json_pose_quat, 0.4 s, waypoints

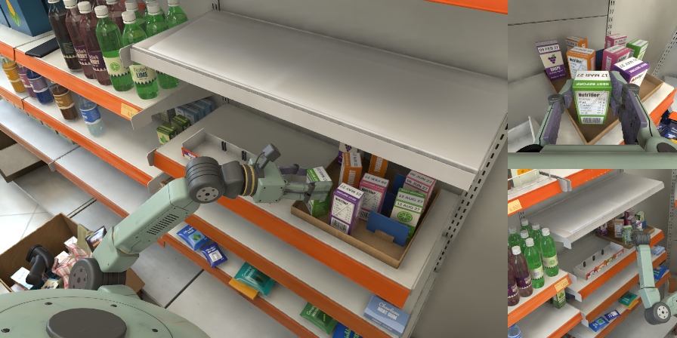R 664 -153 857, 46 -84 -29, -88 -48 0, 51. Base. Camera 70 -172 1417, 72 19 -67, 22 -97 -4
{"arm": {"position": [0.664, -0.153, 0.857], "rotation": [0.301, 0.693, -0.410, 0.512], "gripper": 0.051}, "base": [0.000, 0.000, 0.000]}

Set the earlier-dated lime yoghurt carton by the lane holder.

{"arm": {"position": [0.666, -0.152, 0.876], "rotation": [0.301, 0.693, -0.409, 0.512], "gripper": 0.049}}
